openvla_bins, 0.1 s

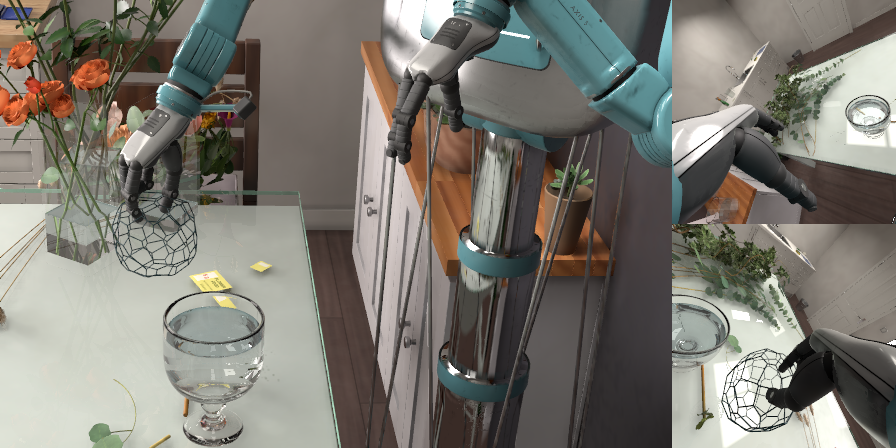R -252 -20 1517, -6 89 45, -70 28 -65, 18, tips 15 23 124, 16 68 125, 6 45 66. L 105 -102 1281, -6 89 44, 63 -31 71, 96, tips 15 12 123, 21 -106 124, 4 -106 125. Camera 927, 6 -89 -44

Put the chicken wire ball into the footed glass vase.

135 126 117 128 116 124 8 128 128 128 128 128 128 128 128 128 128 128 128 128 128 128 255 128 128 128 128 128 128 128 128 128
